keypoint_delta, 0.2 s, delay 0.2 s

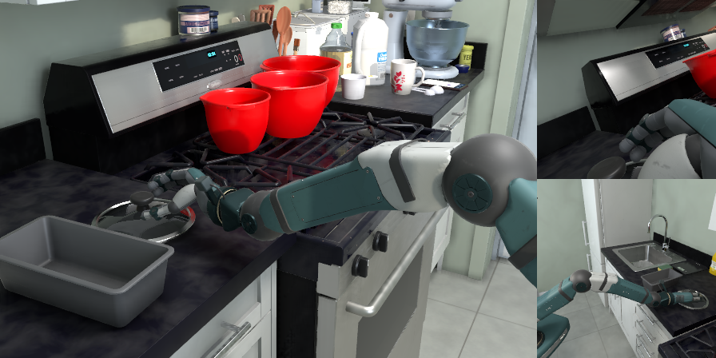R -201 421 910, -93 36 10, 1 -25 97, 58, tips 15 11 125, 21 83 125, 4 83 125. Camera 471, 0 39 92, 100 0 0

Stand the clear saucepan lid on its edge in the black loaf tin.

R489504502500502496499498505t500500500i500501500m500500500
